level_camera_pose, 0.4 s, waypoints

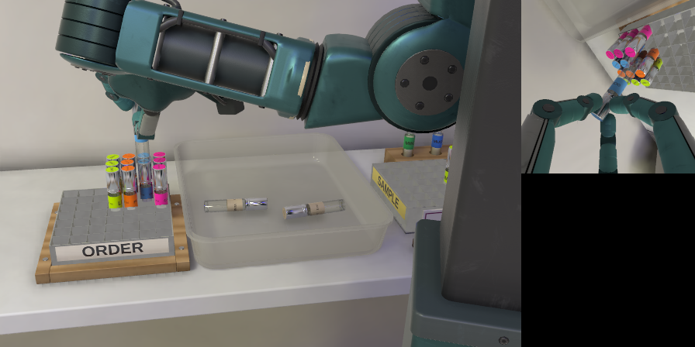R -143 253 712, -30 68 67, -78 24 -58, 13, tips 0 -16 152, 9 5 150, -15 9 152. Base. Camera 427, 0 43 90, 100 -1 0
R464563428470568567422524442013t500500500i500500500m500500500 B500500500

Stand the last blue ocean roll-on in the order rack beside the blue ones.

R464565427470568567423524442000t500506497i502500500m506494496
